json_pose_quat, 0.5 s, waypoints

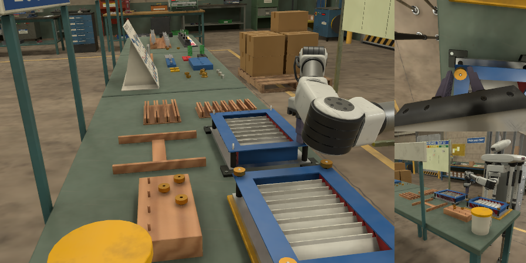R 472 -216 84, 1 1 -100, 96 29 1, 35. Base. Camera 897 719 488, -11 -93 -36, -99 13 -3
{"arm": {"position": [0.472, -0.216, 0.084], "rotation": [0.002, 0.595, 0.804, 0.004], "gripper": 0.035}, "base": [0.000, 0.000, 0.000]}

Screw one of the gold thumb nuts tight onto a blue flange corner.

{"arm": {"position": [0.472, -0.215, 0.085], "rotation": [-0.001, 0.072, 0.997, 0.006]}}
